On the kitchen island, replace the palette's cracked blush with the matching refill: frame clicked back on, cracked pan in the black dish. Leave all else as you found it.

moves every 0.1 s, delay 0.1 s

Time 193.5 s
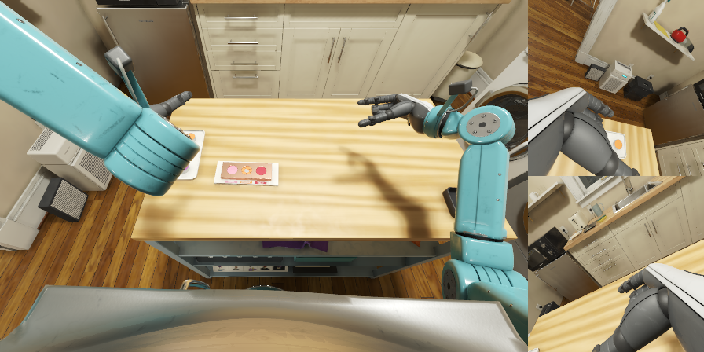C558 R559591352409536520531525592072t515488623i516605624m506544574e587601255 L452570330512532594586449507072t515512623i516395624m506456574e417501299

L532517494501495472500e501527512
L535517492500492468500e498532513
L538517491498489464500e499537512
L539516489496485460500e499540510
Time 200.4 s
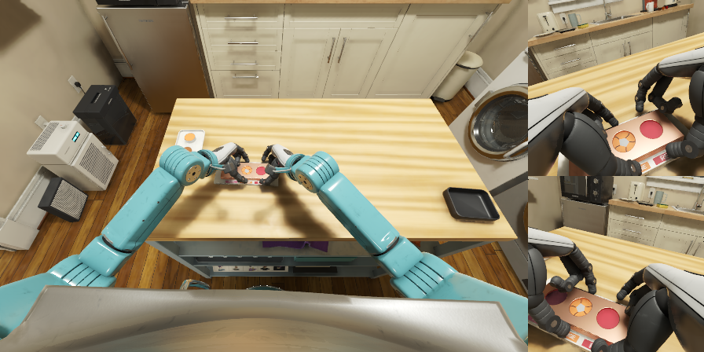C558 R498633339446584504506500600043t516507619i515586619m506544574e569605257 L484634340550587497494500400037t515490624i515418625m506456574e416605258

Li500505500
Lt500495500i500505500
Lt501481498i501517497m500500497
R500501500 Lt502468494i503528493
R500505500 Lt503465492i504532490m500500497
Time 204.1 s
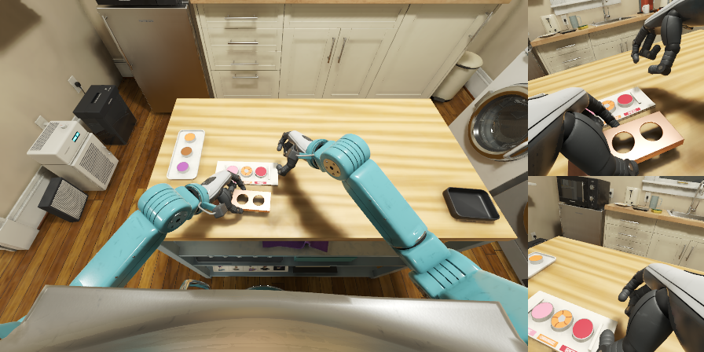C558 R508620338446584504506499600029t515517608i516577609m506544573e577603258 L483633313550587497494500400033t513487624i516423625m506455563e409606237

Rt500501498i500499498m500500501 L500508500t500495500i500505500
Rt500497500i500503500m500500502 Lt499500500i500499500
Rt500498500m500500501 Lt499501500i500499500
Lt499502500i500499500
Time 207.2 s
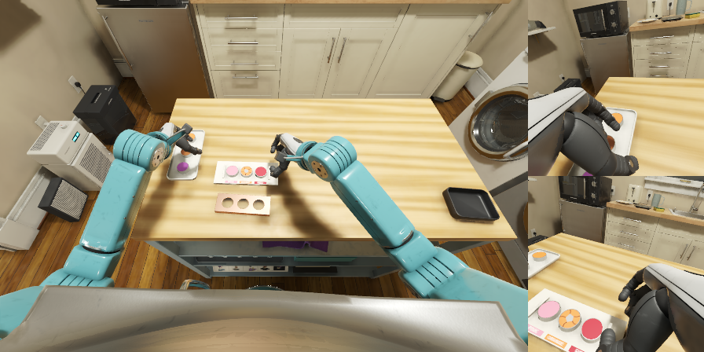C558 R502623339448585503506500600029t516516607i516577608m506543574e572604260 L445622356542585531560500420027t515483624i515425625m506456574e416606256

R475513501500500497500e487497511 L472507530
R482509501 L480506521501499501500
R489505500500500499500 L488503512
L495501505
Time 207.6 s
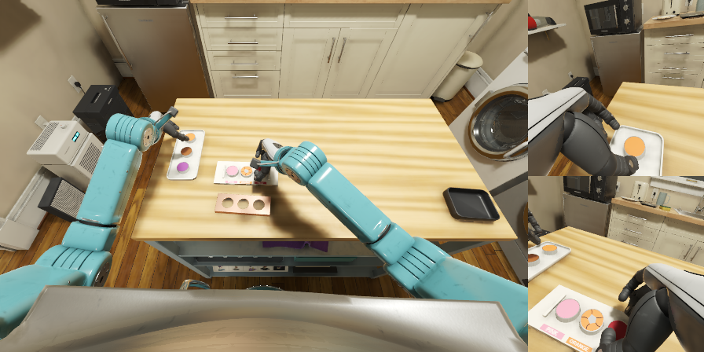C558 R491629339451587502505500600028t516517607i516577608m506543574e565603264 L432625370540585534565499424028t515483624i515423625m506456574e415602265

hold
hold
R494505500 L505505503
R488510500 L509511505
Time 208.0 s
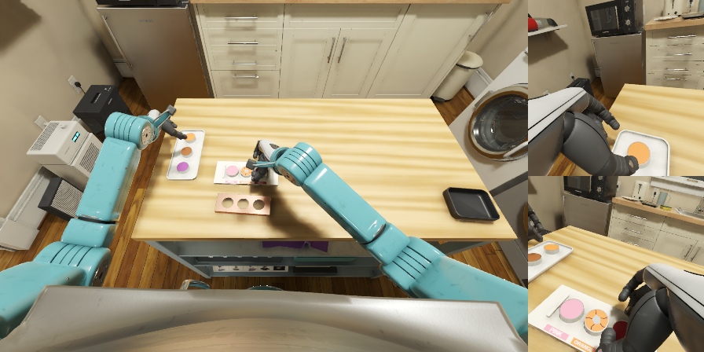C558 R490629339452587503505500600028t516517607i516577608m506543574e564603264 L432625371540585534565500424028t515483624i515423625m506456574e415602266

R485514500 L511515506
R487515501 L509516505
R492516500 L506516503
R497514500t501503500i500497500 L502514501t500497500i500502500
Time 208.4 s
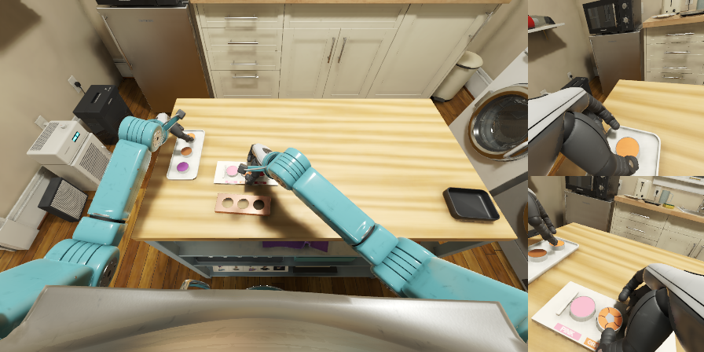C558 R485634339452587502505500600028t516517607i516577608m506543574e560604264 L435630373540585534565500424028t515483624i515423625m506456574e418602266

R500509500t501505500i500495500 L501509500t500495500i500504500
R500504500 L500504500
Ri500495500 Lt500496500i500504500
Rt500502500i501495500 Lt500497500i500504500
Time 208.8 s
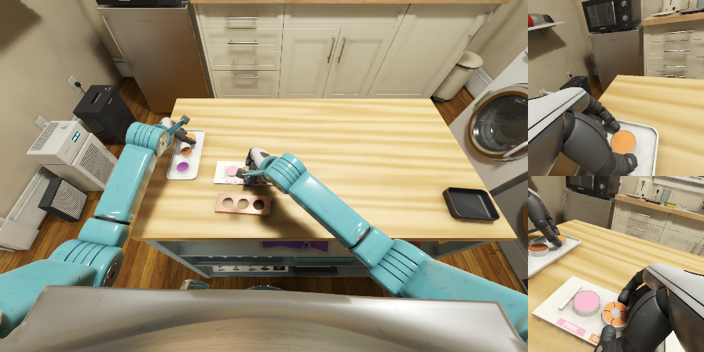C558 R484638340451587503505500600022t517521607i517573607m506543574e559604263 L436634373540585534565500424023t515479624i515426625m506456574e419603266

Ri501495500 Lt500497500i500504500
Rt499498500i500499500 Lt500497500i500504500
Rt499500499i500499499m500500498 Lt500499500i500501500
Rt499502499i500498499m500500497 Lt500496499i500504499m500500498
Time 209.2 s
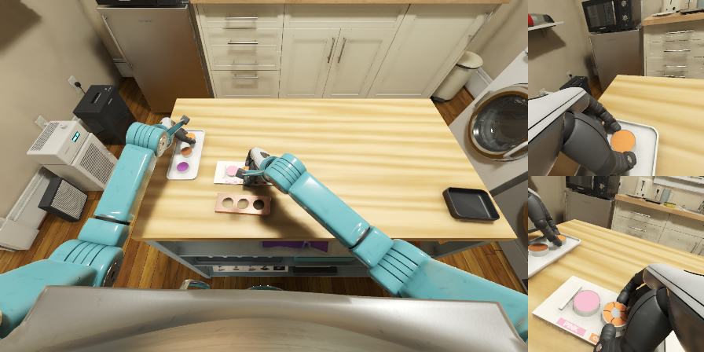C558 R484638340451587503505500600021t517521606i517569607m506543574e559604263 L436634373540585534565500424019t516477624i515429625m506456574e419603266

Rm500500497 Lt500494499i500506499m500500497
Rt499504500i500496500m500500497 Lt500493499i500507499m500500497
R501499500m500500497 L500497500m500500497e496498501
R501495500m500500497 L500493500t500493499i501507499m500500497
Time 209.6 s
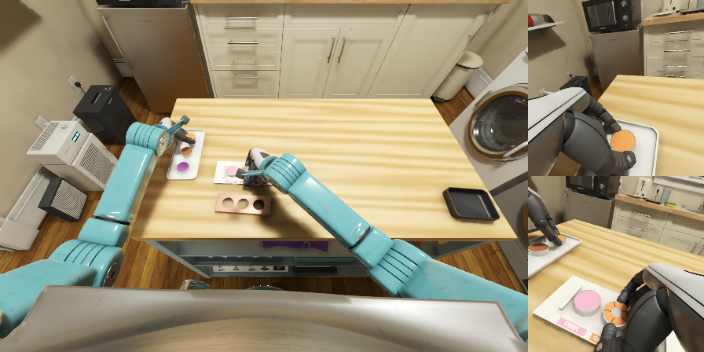C558 R484638339451587502505500600019t517522606i517569608m506544570e559604263 L436634373540585534565500424018t515477624i515430625m506456571e418603266

R501490500t500503499m500500497 L500488501m500500497
R500485500t500502499m500500497 L500486500m500500497
R500485500t500501500i500497499m500501498 L500486500
R500488500 L500488500m500500497
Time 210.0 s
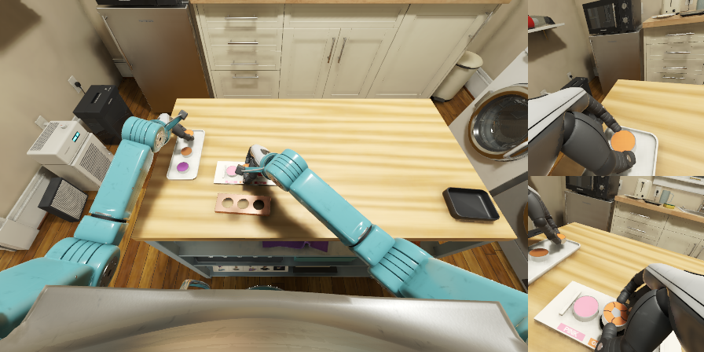C558 R484633339452587502505500600019t517523607i517570608m506544566e559604264 L436629373540585534565500424018t515476624i515430625m506456567e417602267

R500493500m500500501 L500493500
Rt500501499
L500500500t501493499m500499498
hold
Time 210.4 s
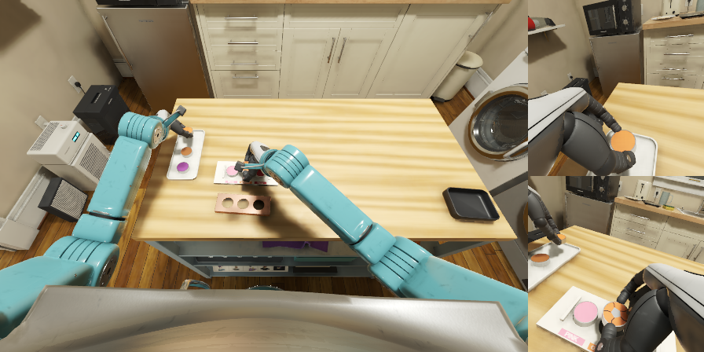C558 R484631339452587502505500600019t517523607i517570608m506544567e559603264 L436627373540585534565500424018t515476624i515430625m506456565e417602268

hold
R508499499500501500500 L505497497500503500500
R518498497500503500500e515502495 L512495492500506500500
R531497495500506500500e525503491 L520493486500509500500
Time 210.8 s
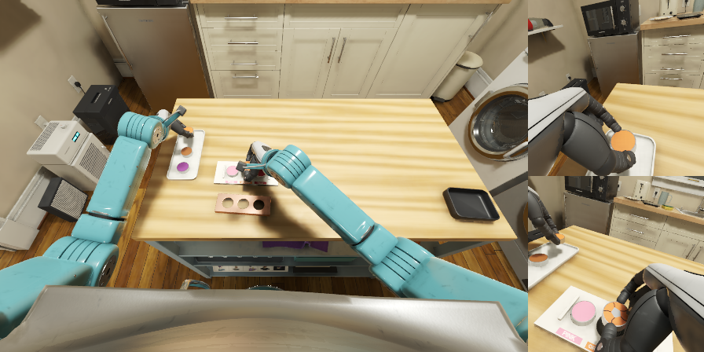C558 R488631339452587503507500600019t517523607i517570608m506544567e562604263 L438626371541585532562500421019t515476624i515430625m506455564e417602267

R541496493500507500500e533501488 L526492483500512500500
R549495491500509500500e537501484 L530494480500516500500
R553494491500510500500 L532496479500518500500
R554495491500510499500 L532498479499518499500
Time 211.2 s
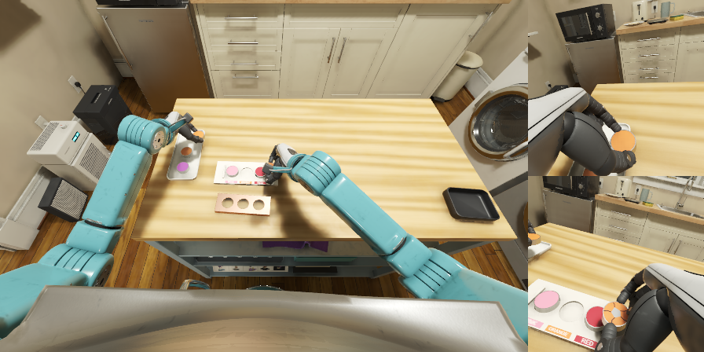C558 R507628335452587510520500598019t517523607i517570608m506544567e576604256 L450623363546585523544501410018t515476624i515430625m506455564e414603263

R554494491500509499500i501496498 L532500479499518499500
R555495490500510500500t501502499m500500499 L531501480500518500500
R555495491500510500500i501495498m500501498e535490476 L531502480500518500500
R554496491500510500500t500503499e535487477 L531502480500518500500
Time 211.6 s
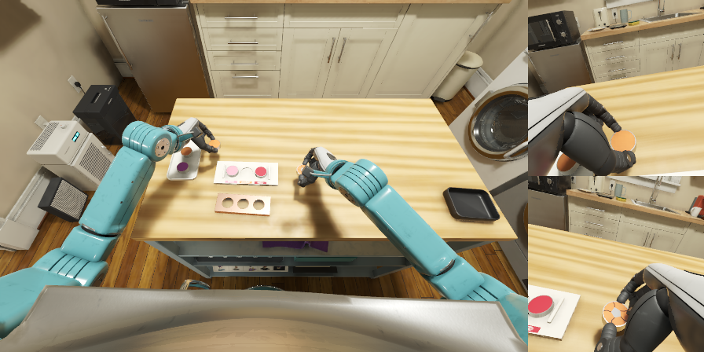C558 R530626331454587517533500594019t518523607i517569608m506544566e591602246 L464623354551586510520500402018t515476624i515430625m506455564e412603262

R554496491500510500500t499502500i500496499m500501498 L531503480500517499500
R554498490499510500500m500500499 L530504481500515499500
R554499491499510500500t500501499i500497499m500499501 L528506482499512500500
R554500491500510500500m500499502 L525509483499507500500
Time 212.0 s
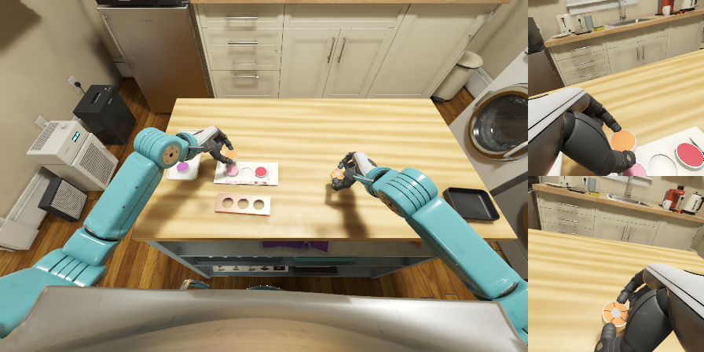C558 R550625328457587522545500589019t517523607i517569608m506545565e601597238 L475625346552585500500500400018t515476624i515430625m506455564e412603261

R555502491500510499500 L522511485500504500500
R555502490500510499500m500500502e525476476 L518510487
R554502491500510500500e523474477 L513508491
R554502491500510500500e519475478 L508505495
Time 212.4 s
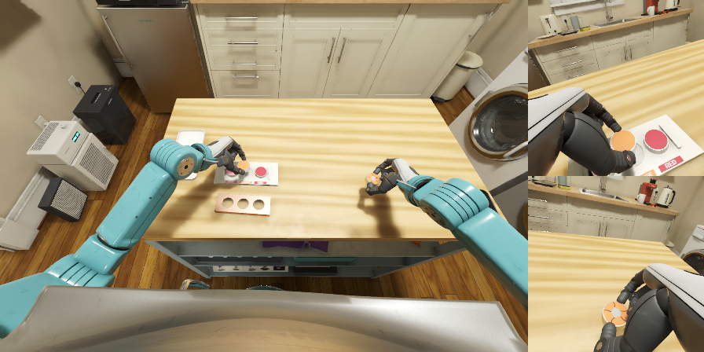C558 R576626323461587529559500581019t518523606i517570608m506544567e614585224 L484629340552586497494500400018t515476624i515430625m506455564e416605258

R554503491500510500500e516477479
R554503491500510499500e513478481
R554502491500510499500
R555502491500511500500
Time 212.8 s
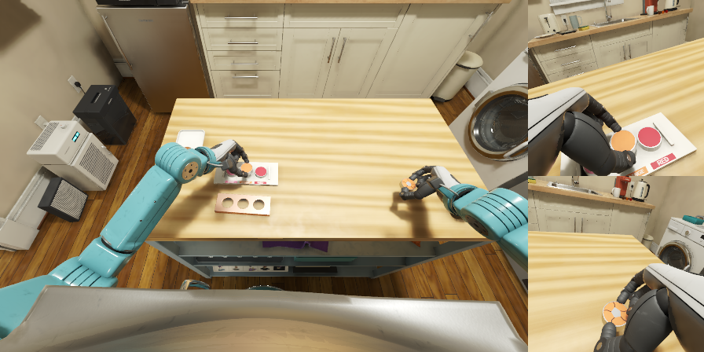C558 R599627320465587534570500572019t518523606i517570608m506544568e620576216 L484630339552585497494500400018t515476624i515430625m506455564e417605258

R555503490500511500500
R554503491500510499500
R553503491499510499500e505487492
R550502491500509500500e505488495
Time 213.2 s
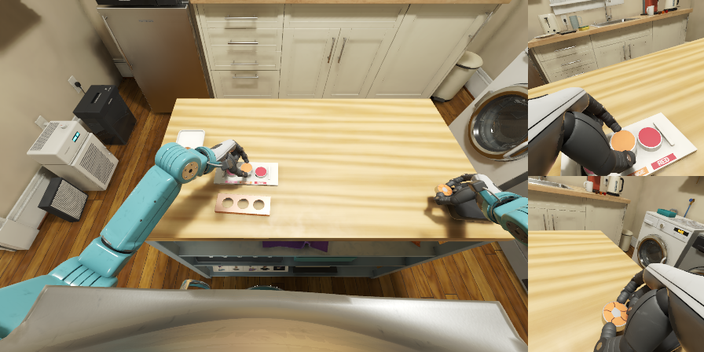C558 R619628316470587538578500562019t518523606i517570608m506544568e621572211 L484630339552585497494500400018t515476624i515430625m506455564e417605258

R545501492500508500500e504491496
R534501494500507499500e502496498
R522501497500505499500
R511501499
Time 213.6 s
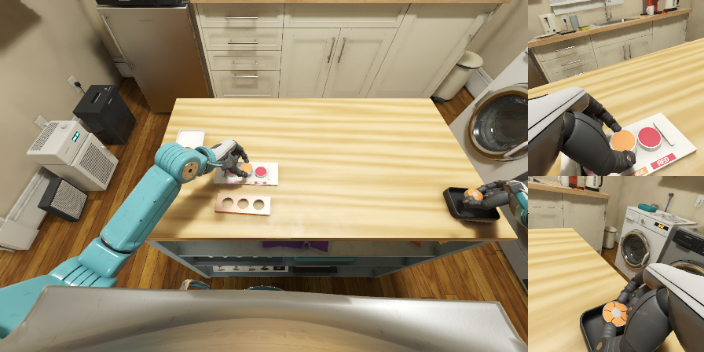C558 R636628313475587541585500553019t518523606i517570608m506544568e623567209 L484629339552585497495500400018t515476624i515430625m506455564e417605258

hold
hold
hold
hold
R502506498 L499504500
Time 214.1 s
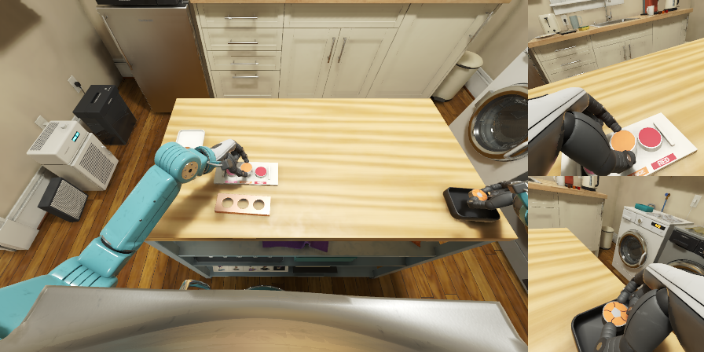C558 R637628313475588541585500552019t518523606i517570608m506544568e623567210 L484629339552585497495500400018t515476624i515430625m506455564e417605258

R504512497 L499507500
R504518498 L499507500
R502519499 L500505500
R501517500 L500504500
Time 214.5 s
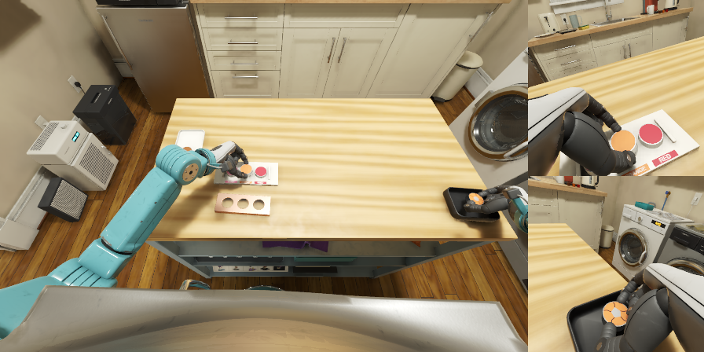C558 R639634312475588541585500552019t518523606i517570608m506544568e622569210 L484632339552585497494500400018t515476624i515430625m506455564e417606257

R500512500t499500500i500497499 L500504500
Rt499500500i500499500 L500504500
Rt500499500i500501500 L500504500
Rt500499500i500502500
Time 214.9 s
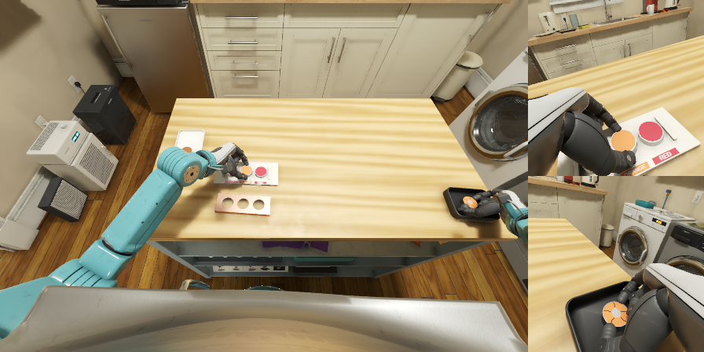C558 R639638312475588541585500552020t517522607i517570608m506544568e621572211 L484633339552585497495500400019t516477624i515430625m506455564e417606257

Rt500498500i500502500
R500501500t500497500i500502500
Ri500502500
Rt500499500i500502500m500500502
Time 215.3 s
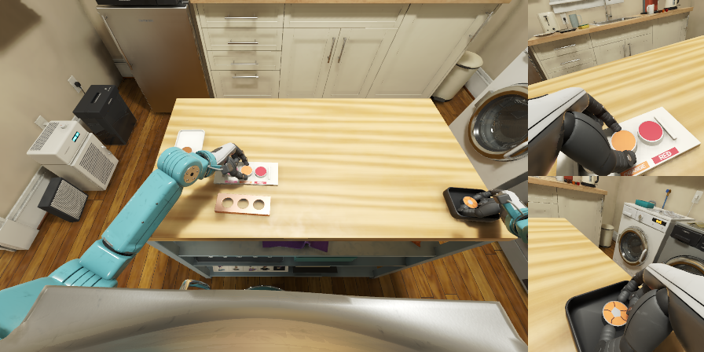C558 R639638312475588541585500552024t517519607i517573608m506544568e621572211 L484633339552585497494500400019t516477624i515430625m506455564e417606257

R500495500t499500500m500500504 Lt500497499i500503499
R500488500m500500505 Lt499500500i500501500
R497478501t499495502i499506501 Lt500501500i500499500
R492468502500498500500t498490509i498511509m500500503 Lt500502500i500498500
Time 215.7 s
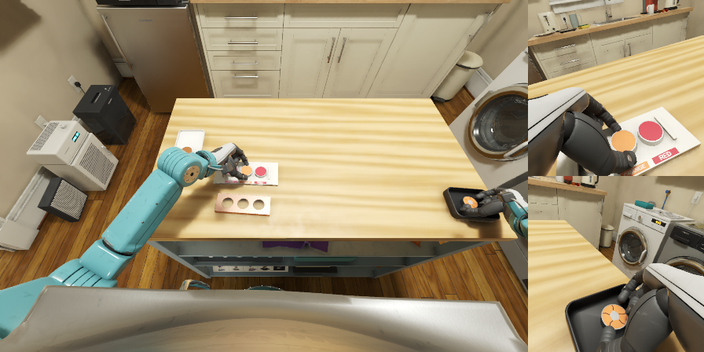C558 R638633312475588541585500552026t517518607i517575608m506544573e622570210 L484633339552585497494500400020t516477624i515429625m506455564e417606257

R479469503500495500500t499488514i499516517e507482496 Lt500502500i500497500
R463481505500492500500t500484515i499514515e504490499 Lt500503500i500497500
R451490507500490501500t501482509i501514507 L500497500t499506500i500494500m500501504
R447495507500489501500t502484503i500511501 L500489500t499506500i500493500m500501507
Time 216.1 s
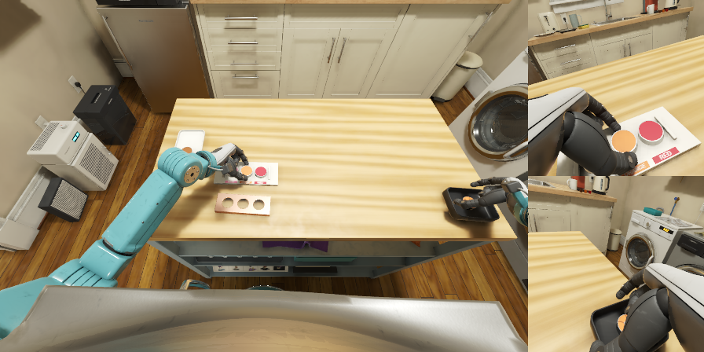C558 R625624314471587539580500560055t516499624i515595625m506544574e623566209 L484634339552585497494500400024t516480624i515426625m506456565e417606257

R447495507500489501500t500489499i500511498 L499482495t499506500m500501507
R447495507500489500500t499494499e501505511 L497480485t499508500i500492500m500500505
R447495507500489500500i500503499e501505515 L494484472500499500500t500512500i500489500m500500504
R447495507500488501500e500508517 L492492459500499501500t500511500i500490500
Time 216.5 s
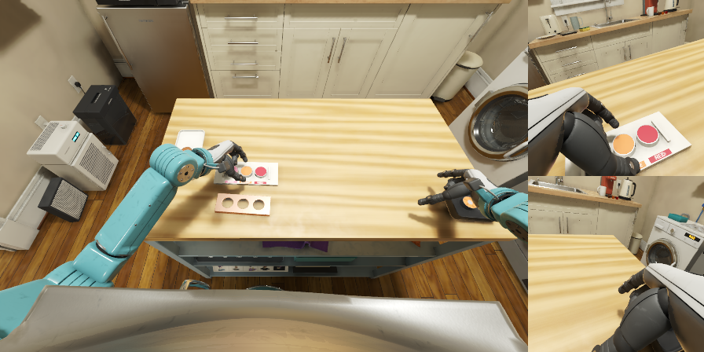C558 R602622317465588534569500572071t516488623i515605624m506544574e623569213 L483626333552586498495500400038t515490624i515416625m506457572e414606253

R447495506500488501500e497512518 L491497453t500507500
R447495506500489501500e495516520 L491498454499499501500
R447495507500489501500e491520521 L492499462499499501500
R447496507500489501500e488523523 L494500473
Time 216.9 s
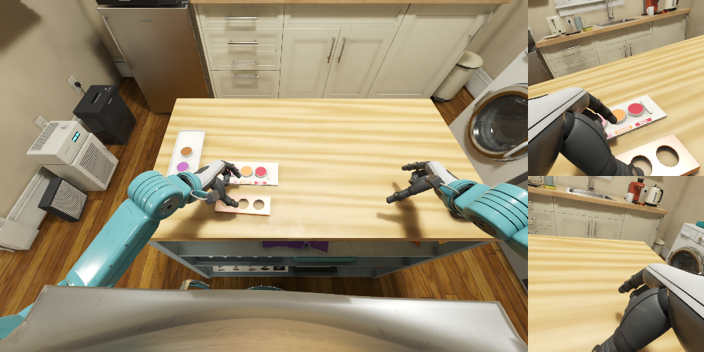C558 R580620320460587527557500582072t516488623i515606624m506544574e621576222 L479625315550586498497500400048t515497624i515410625m506457574e408606238

R447495507501489501500 L497500485500500501500
R447495507501488500500 L499500494
R447495507500488500500
R447495507500489501500
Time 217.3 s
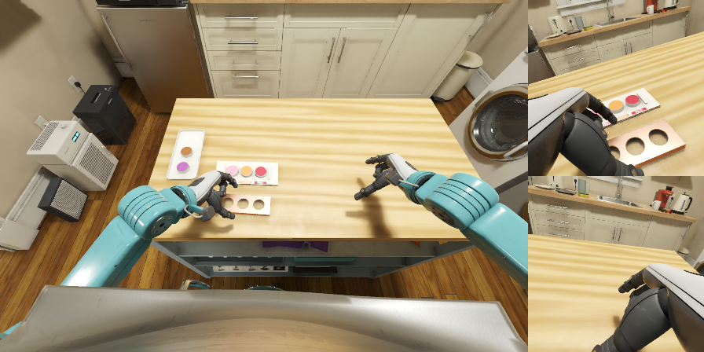C558 R557618323456587521542500591072t516488623i515606624m506544574e613587232 L478625311550587499497500400048t515497624i515410625m506457574e407605234

R447495508500489501500
R447495507500489500500
R449495507500489500500e473515530
R454496506500490501500e475510527
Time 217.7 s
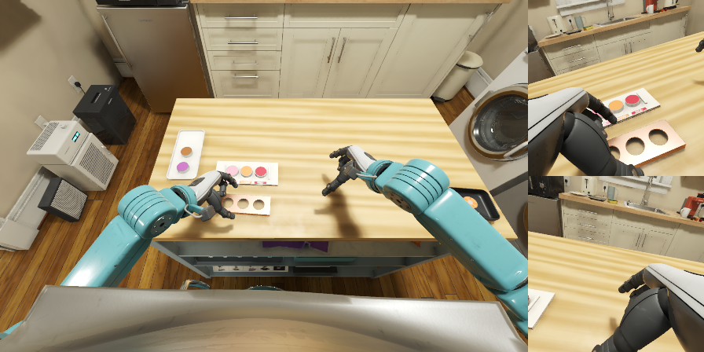C558 R535616326453587514528500596072t516488623i515606624m506544574e601596245 L478625311550587498497500400048t515497624i515410625m506457574e407606235

R463496505500492501500
R474498503500495501500
R484498502500497500500
hold
